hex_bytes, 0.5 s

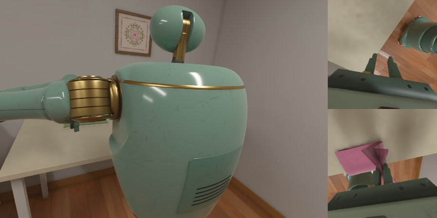R 18 450 997, 21 97 15, 78 -25 58, 8. L -388 379 727, 0 100 1, 77 1 -63, 31. Base. Camera 564, 3 31 95, 99 -11 0

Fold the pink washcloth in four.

80465D81F62D7F7801EE6800800800800800800B7E800800800
